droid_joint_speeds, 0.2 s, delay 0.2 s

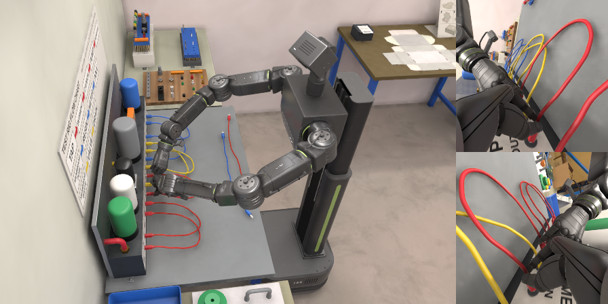R joints 78 17 -96 58 103 -31 -72, 672 -6 67, 52 -1 -85, -2 100 -2, 0, tips 13 31 105, 14 47 105, 5 38 55, -8 35 49, -18 34 44. L joints 77 28 -95 60 120 -36 -96, 672 93 64, 54 -5 -84, 12 99 2, 0, tips 13 -31 105, 14 -45 106, 5 -38 53, -9 -36 47, -18 -35 43. Torso joints 711. Base. Camera 571 1131 1279, -13 -71 -69, -99 14 4

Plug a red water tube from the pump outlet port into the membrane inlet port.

[-0.06, -0.11, 0.13, -0.28, 0.11, -0.11, -0.26, 1.00, 0.001, 0.014, -0.005, 0.005, -0.011, -0.005, 0.000, 0.000, 0.000, 0.000, 0.000, 0.000, 0.000, 0.000, 0.000, -0.04, -0.12, 0.09, -0.26, 0.06, -0.11, -0.15, 0.99, 0.001, -0.020, -0.010, 0.001, 0.019, -0.010, 0.000, 0.000, 0.000, 0.000, 0.000, 0.000, 0.000, 0.000, 0.000, 0.000, 0.000, 0.000, 0.00]
